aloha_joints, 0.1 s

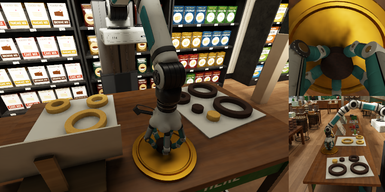R joints 1 69 69 0 42 -87, 706 -16 44, 0 0 -100, 7 100 0, 49, tips 0 -32 146, 30 -10 146, 20 26 146, -20 26 146, -30 -10 146. Torso joints 873. Base. Camera 1014 -205 431, -82 32 -48, 37 93 -1
[0.025, 1.206, 1.197, -0.002, 0.739, -1.524, 0.31, 0.000, -0.032, 0.146, 0.030, -0.010, 0.146, 0.020, 0.026, 0.146, -0.020, 0.026, 0.146, -0.030, -0.010, 0.146, 0.873, 0.000, 0.000, 0.000]

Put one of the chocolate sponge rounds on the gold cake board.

[0.025, 1.215, 1.192, -0.002, 0.733, -1.524, 0.22, 0.000, -0.030, 0.145, 0.026, -0.008, 0.145, 0.018, 0.023, 0.144, -0.017, 0.023, 0.145, -0.026, -0.008, 0.145, 0.873, 0.000, 0.000, 0.000]
